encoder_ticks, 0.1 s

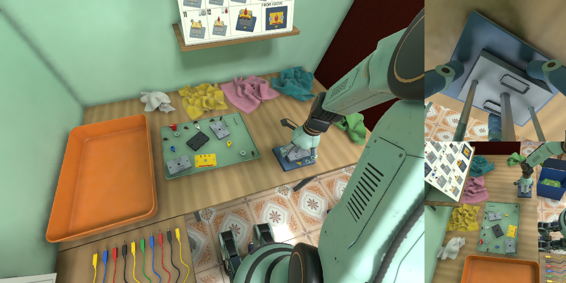R joints 28 16 121 9 34 49, 332 -191 41, -1 0 -100, 10 -100 0, 76, tips 0 -46 146, 40 23 146, -40 23 146. Torso joints 196. Base. Camera 47 197 633, 55 -10 -83, -18 -98 0
2371,2236,3426,2148,2432,2607,76,0,-46,146,40,23,146,-40,23,146,196,0,0,2048

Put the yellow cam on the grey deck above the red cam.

2373,2209,3421,2142,2464,2612,76,0,-46,146,40,23,146,-40,23,146,196,0,0,2048
